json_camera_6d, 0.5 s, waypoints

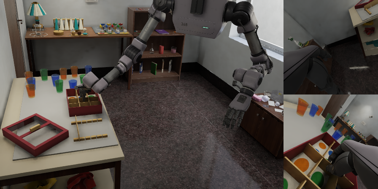R -373 25 1691, -10 84 54, -44 -52 73, 1, tips 15 40 124, 21 57 125, 5 55 125, -12 43 56, -28 40 51. L 441 125 1298, -6 89 45, 68 -29 67, 96, tips 15 12 123, 26 -105 124, 5 -106 125, -16 -106 122, -40 -102 103. Base. Camera 862, 6 -89 -45
{"right": {"position": [-0.373, 0.025, 1.691], "rotation": [-0.893, 0.167, -0.418, -0.439, -0.524, 0.730], "gripper": 0.001, "thumb": [0.015, 0.040, 0.124], "index": [0.021, 0.057, 0.125], "middle": [0.005, 0.055, 0.125], "ring": [-0.012, 0.043, 0.056], "little": [-0.028, 0.040, 0.051]}, "left": {"position": [0.441, 0.125, 1.298], "rotation": [-0.728, -0.346, 0.591, 0.683, -0.290, 0.671], "gripper": 0.096, "thumb": [0.015, 0.012, 0.123], "index": [0.026, -0.105, 0.124], "middle": [0.005, -0.106, 0.125], "ring": [-0.016, -0.106, 0.122], "little": [-0.040, -0.102, 0.103]}, "base": [0.000, 0.000, 0.000]}

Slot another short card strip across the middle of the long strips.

{"right": {"position": [-0.369, -0.007, 1.669], "rotation": [-0.879, 0.180, -0.442, -0.467, -0.518, 0.717], "gripper": 0.019, "thumb": [0.015, 0.030, 0.124], "index": [0.022, 0.065, 0.125], "middle": [0.005, 0.063, 0.125], "ring": [-0.012, 0.040, 0.063], "little": [-0.028, 0.039, 0.055]}, "left": {"position": [0.441, 0.125, 1.298], "rotation": [-0.728, -0.346, 0.591, 0.683, -0.290, 0.671], "gripper": 0.096, "thumb": [0.015, 0.012, 0.123], "index": [0.026, -0.105, 0.124], "middle": [0.005, -0.106, 0.125], "ring": [-0.016, -0.106, 0.122], "little": [-0.040, -0.102, 0.103]}, "base": [0.000, 0.000, 0.000]}
